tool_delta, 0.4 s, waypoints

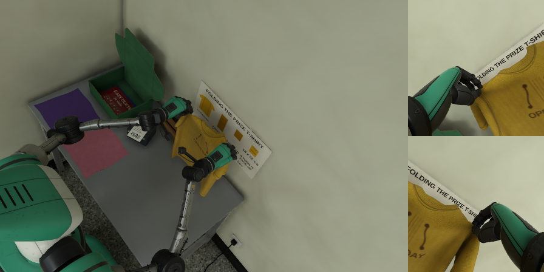R 314 1115 668, 51 74 43, 56 -67 48, 0, tips 15 46 121, 19 59 125, 5 57 125, -12 53 122, -27 54 109. L 148 1114 853, 50 74 44, -56 67 -48, 0, tips 18 -47 122, 27 -56 125, 4 -54 125, -12 -50 122, -27 -52 109. Base. Camera 1534, 16 82 54, 98 -19 0

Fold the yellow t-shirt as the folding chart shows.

R500500500500500500501t504523487i500483493m500492496r500500500 L500500500500500500501t502476486i493517492m500508497r500500500l500499500 B500500500
